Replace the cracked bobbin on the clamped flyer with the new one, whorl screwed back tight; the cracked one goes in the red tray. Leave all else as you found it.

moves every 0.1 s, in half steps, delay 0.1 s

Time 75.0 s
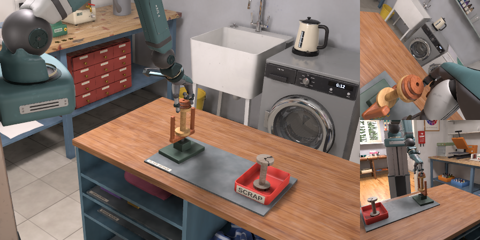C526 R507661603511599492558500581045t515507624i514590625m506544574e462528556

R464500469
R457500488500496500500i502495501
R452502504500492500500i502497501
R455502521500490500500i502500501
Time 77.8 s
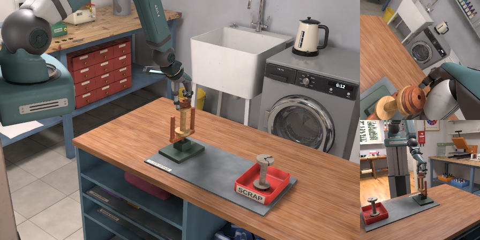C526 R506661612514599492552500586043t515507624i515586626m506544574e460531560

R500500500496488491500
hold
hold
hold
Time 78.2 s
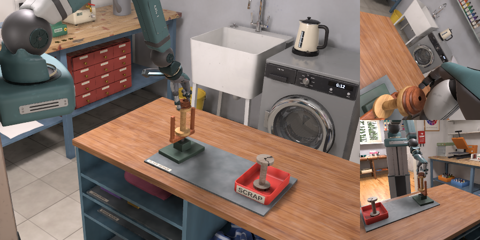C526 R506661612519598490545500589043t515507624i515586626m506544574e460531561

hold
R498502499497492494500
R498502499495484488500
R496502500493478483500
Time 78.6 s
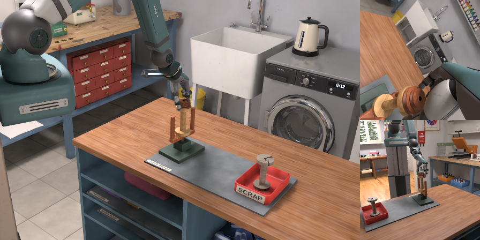C526 R506662612524597490540500592043t515507624i515586626m506544574e459531561

R496500500493474480500
R496502500492472477500
R496502500493474476500
R495502497495474475500
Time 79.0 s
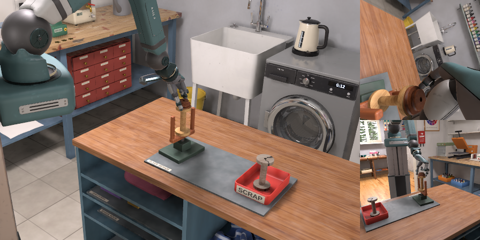C526 R506662612541591491521500598043t515507624i515586626m506544574e459531562

R496502498496476473500
R496504498496476473500
R495504497497478471500
R496504498499482477500
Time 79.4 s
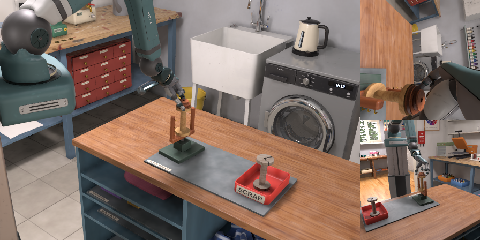C526 R506662612560580498504500600043t515507624i515586626m506544574e459534564

R498502499501488482500
R500500500500494491500
hold
hold
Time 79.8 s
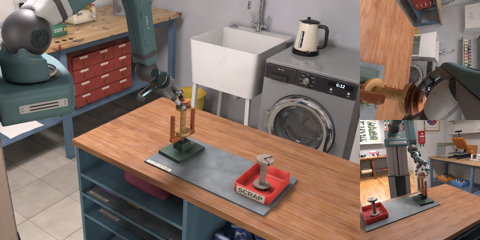C526 R506662612566575501498500600043t515507624i515586626m506544574e459535564

R498500499500500500500t500504500i500497500
hold
Rt500504500i500497500
Rt500504500i500496500
Rt500504500i500496500
Ri500496500
Rt500503500i500495500
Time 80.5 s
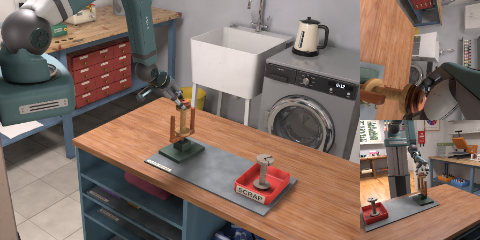C526 R506662612566575501498500600032t515514624i515579626m506544574e459535565

Rt500504500i500499500
R501500498
Rt500504499i500494499
Rt501513498i501483497m500500498
Rt502522495i503473494m500500497
R500500500500502504500t502525494i503472493m500500497
R502498501501508512500t502526494i503472493m500500497
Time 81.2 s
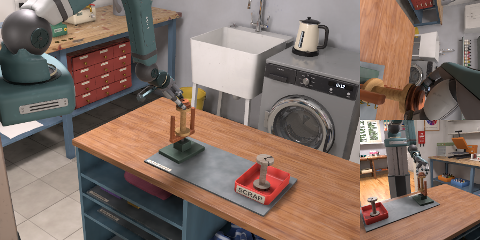C526 R506662612566575501499500600029t515517624i515577625m506544572e459535564

R502496501502514522500m500500497
R504496500502520526500m500500497
R506496501503524529500m500500497
R504496500504526530500
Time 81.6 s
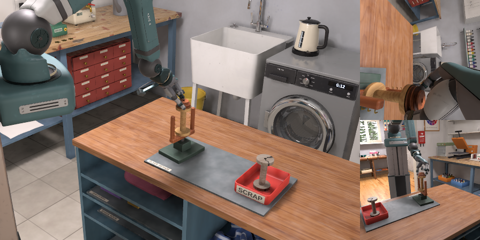C526 R506662612553585495510500599028t515517624i515577625m506544568e459532563

R504496500505526528500m500500497
R504498500506528526500
R505498498507528524500m500500497
R505498498508528523500
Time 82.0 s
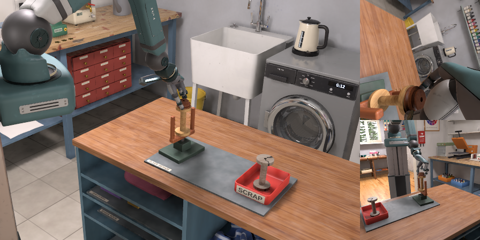C526 R506662612533594490530500595028t514517624i514577625m506544565e459531561

R505498498508530523500
R505498498511530522500m500501499
R504498497512530520500
R504498497513530518500
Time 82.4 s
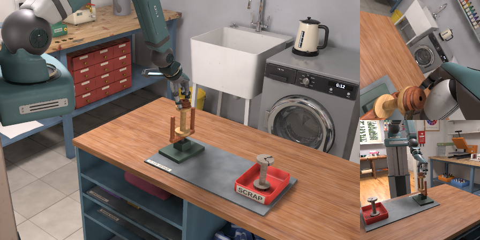C526 R506662612515598491550500587028t515517624i515577625m506544563e460531560

R505500496513532518500
R503500495514532517500
R503500495514532517500
R503500495515530515500
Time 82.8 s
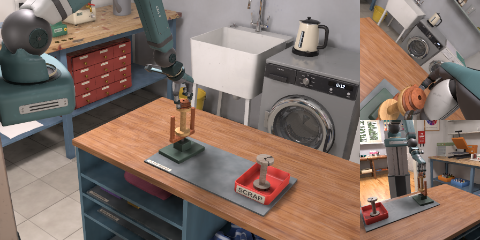C526 R506662612501600500569500573029t514517624i515577625m506545563e461531559

R503500495517530514500
R501500494517532514500
R501500494518532512500
R502500492520530513500
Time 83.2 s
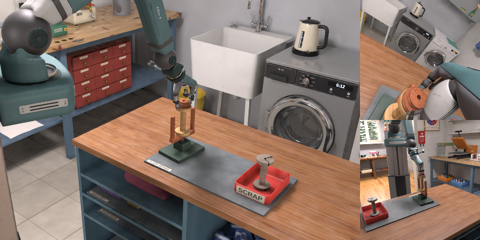C526 R506662612492599513584500555028t512518624i515577625m506545563e462531559

R502500492521530511500
R502502492522530510500
R501502489520526509500t508525494
R500502491517522507500
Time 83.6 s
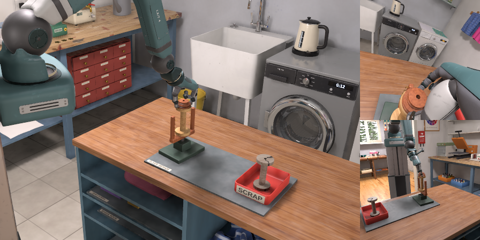C526 R506662612489595531593500536028t510518624i516577625m506545563e463532559

R502502492512514504500
R501500494506508501500
hold
Rt509524494
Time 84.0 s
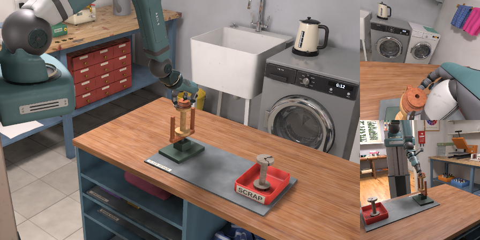C526 R506662612489592539596500528028t511518624i516577625m506545563e463532559

hold
R501502494504504502500t510524494
R501502494510512503500
R500502491519518503500
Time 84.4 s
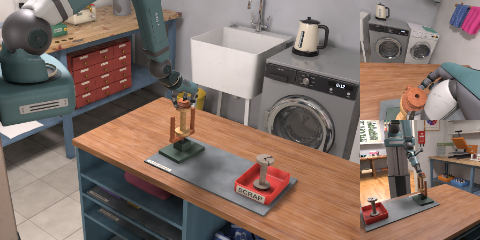C526 R506662611489590542597500524028t512518624i516577625m506545563e463533559

R500502491525522504500
R500502491525522504500
R500502491523518503500
R500502491515512501500t510524495i502473493
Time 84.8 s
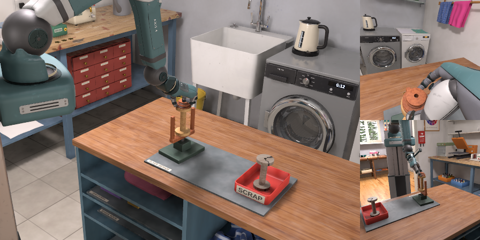C526 R506662611494581558599500510028t512519623i516577626m506545563e465536559

hold
R503500495502504501500
hold
hold
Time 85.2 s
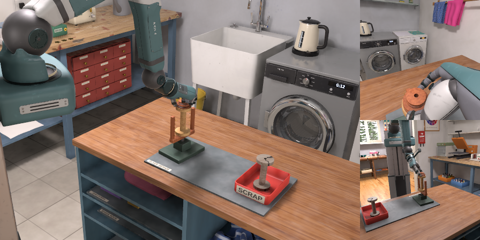C526 R506662611495579561600500508028t512519624i516578626m506545563e465537560

Rt506512499i500486498
Rt500501500i500500501
Rt500498500i500502500
Rt500496500i500503500
Rt501488500i500508499m500499503
R502500496t502489500i499509499m500499506
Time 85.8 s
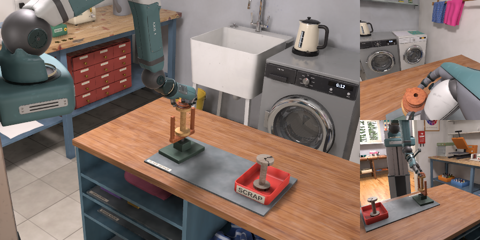C526 R506662611495579561600500508033t512515624i516581626m506545563e465537559

R501500498t502493500i499504499
Rt502498500m500500506
Ri500498500m500500506
hold
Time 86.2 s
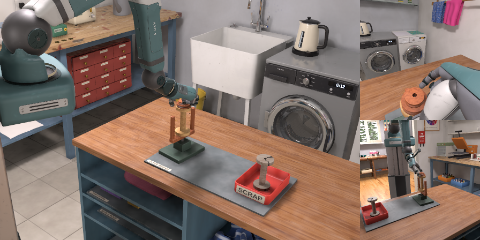C526 R506662611495579561600500508044t514507624i515587625m506544570e465537559

hold
Rm500500501
R500500500496496498500
R501498503489492499500
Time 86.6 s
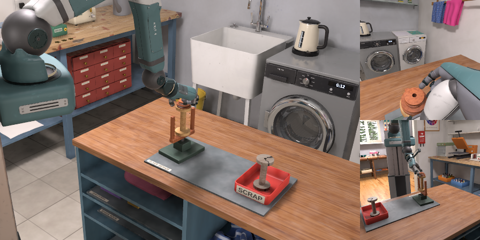C526 R506662611495579561600500508044t515507624i515586625m506543574e465537559

R501498503481486497500
R501496503475482496500
R502496505475478496500
R502496505473476495500
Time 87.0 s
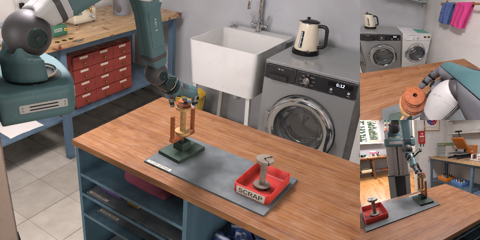C526 R506662611491587548598499519044t515507624i515586625m506543574e464533559

R502498505474476493500
R500498504477474492500
R500498504477474492500
R500498504480474491500
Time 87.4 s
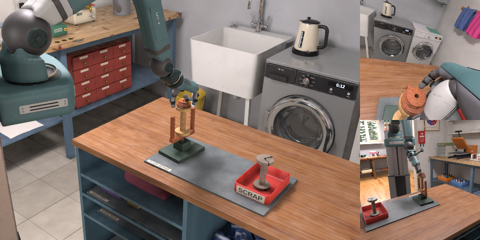C526 R506662611489595529593499537044t515507624i515586625m506543574e463532558

R500498504481474490500
R500500504481472490500
R500500504481472490500
R498498504483472489500
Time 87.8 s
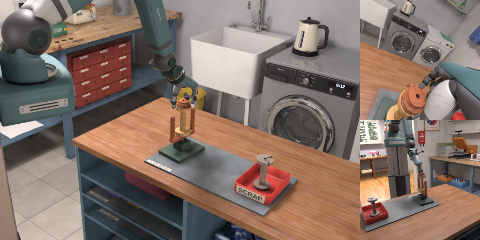C526 R507662612492599513583500555044t515507624i515586625m506543574e462531559

R498498504484472487500
R498500504485472485500
R496500503488474489500
R496500503490480490500
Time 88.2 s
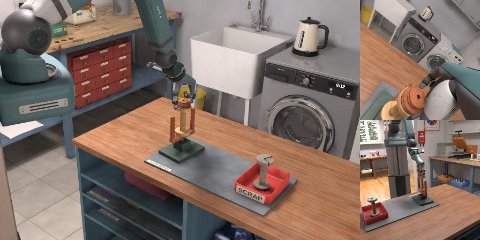C526 R507662612500600500570500572044t515507624i515586625m506543574e461531560

R499500502495488493500
hold
hold
Rt501506500i500494500
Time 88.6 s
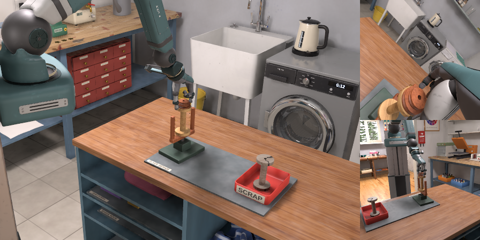C526 R507662612504600497564499577044t515507624i515586625m506543574e461531560

hold
Ri500494500
Rt500504500i500495500
Rt500504500i500495500
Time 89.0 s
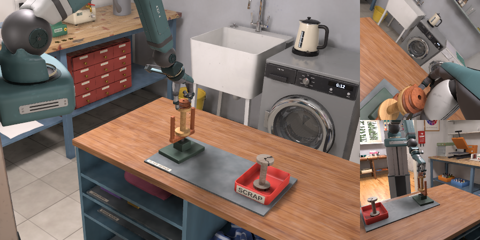C526 R507662612504600497564500577034t515513624i515579625m506543574e461531560

Ri500499500
Rt500504500i500501500
hold
Ri500495500
Rt501512499i502484498m500500498
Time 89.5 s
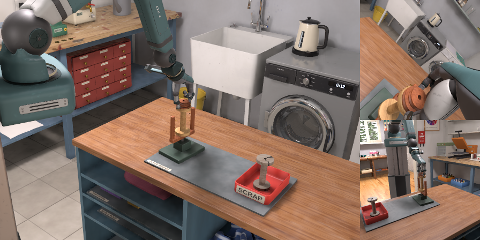C526 R506662612504600497564500577031t515516624i515579625m506543574e461531560

Rt502522496i503475495m500500497
Rt502525495i503474494m500500497
Rt502527494i503473493m500500497
R500500500503506504500m500500497
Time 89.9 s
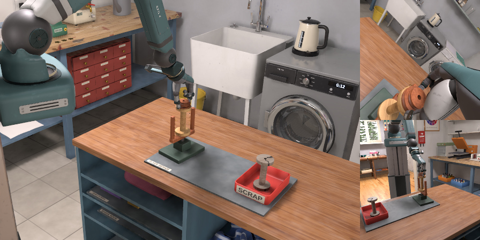C526 R507662612504600497564499576028t516518624i516577625m506544570e461531560

R501500498505512507500m500500497
R501500498509518509500i502473493m500500497
R501500498510522510500
R502500496509520509500m500500497
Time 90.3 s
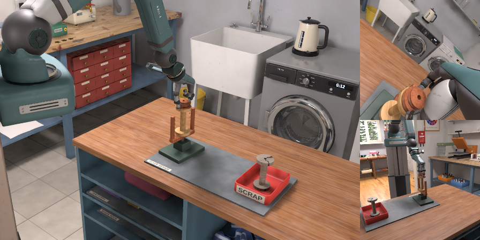C526 R506662612498600503573500568028t512518624i516576625m506544567e461531559

R502500496508514506500
Rt509526494m500500497
R503500495502504501500
hold
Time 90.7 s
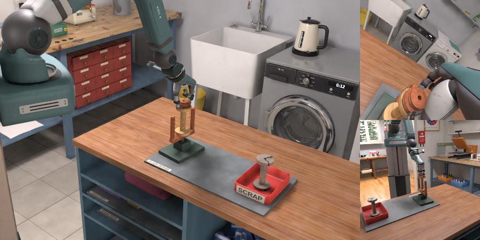C526 R506662612495600506577500564027t510518624i516576625m506544564e461531559

Rt511526494m500502499
hold
R503500495503506504500
R503500495504510505500t512526493
R503500495507512504500
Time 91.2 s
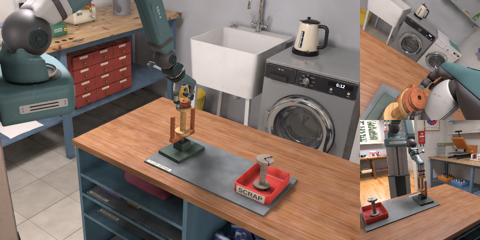C526 R506662612494600507578500562028t510518624i516577625m506545563e461531559

R504500493505510503500t513526493
R504500493503508504500
hold
Rt514526494i501473493
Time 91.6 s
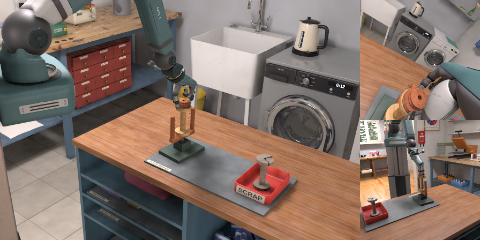C526 R506662612492599510581500558028t510518624i517577625m506546563e461531559

hold
Rt511520496i501480496
Rt503507499i500493499
Rt499499500i501501500
Rt499497500i500503500
Rt499495500i500504500
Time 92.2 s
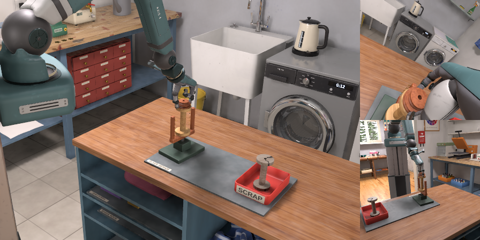C526 R506662612492599511582500558032t511516624i517580625m506546563e461531559

Rt502482500i499516500m500499505
Rt503485500i499516499m500498507
Rt504490500i499508499m500498507
Ri499500500m500500506
